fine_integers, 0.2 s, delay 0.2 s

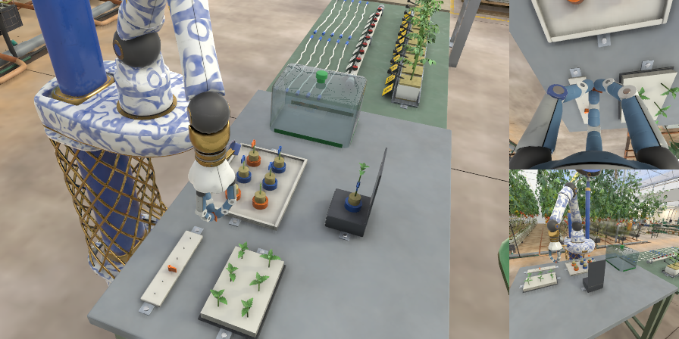R 396 -227 79, 0 -1 -100, 84 -55 0, 3, tips 0 -10 146, 8 4 147, -9 5 146. Base. Camera 726 -745 719, -32 69 -65, 90 43 3
39620,-22730,7879,27584,14911,-102,289,0,-950,14595,772,406,14660,-887,484,14599,0,0,0

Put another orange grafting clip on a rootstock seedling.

42353,-15200,10397,30392,7684,-136,0,0,-574,14405,128,80,14286,-237,120,14246,7,10,0
